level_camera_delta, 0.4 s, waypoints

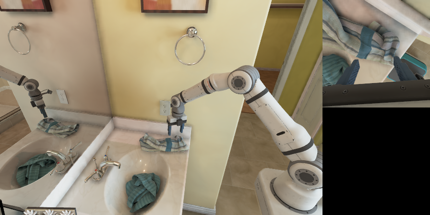R 89 686 859, -4 100 -1, 93 5 37, 72. Camera 1694, 0 51 86, 100 0 0

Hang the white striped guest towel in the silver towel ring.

R482501503507466506511
